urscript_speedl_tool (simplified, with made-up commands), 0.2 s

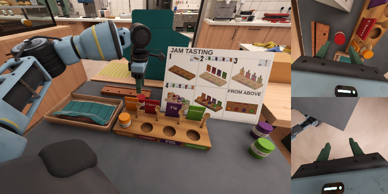R 386 254 -140, 1 100 1, 90 -1 43, 60. L -23 295 456, -1 100 -1, -16 -1 -99, 60. Base. Head 40 38. Camera 418, 0 62 79, 100 0 0

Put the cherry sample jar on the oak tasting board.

right: speedl(in_tool([0.000, 0.000, 0.000, 0.00, 0.00, 0.00]), a=5)
right: rq_move(116)
left: speedl(in_tool([0.008, 0.008, 0.116, 0.00, 0.00, 0.00]), a=5)
left: rq_move(115)
set_base([0.000, 0.000, 0.00])
set_head([0.00, 0.00])
